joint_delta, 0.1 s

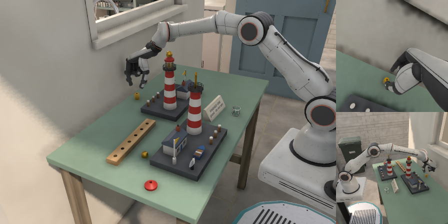R joints 0 47 59 12 47 -32, 871 104 86, -4 21 -98, 98 17 0, 24, tips 21 34 176, 21 98 178, 9 61 106, -14 57 94, -30 55 85. Torso joints 410. Base. Camera -68 939 666, 57 -64 -51, -76 -65 -2

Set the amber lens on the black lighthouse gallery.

R501511507515481493501t500500500i500500500m500500500r500500500l500500500 B500500500
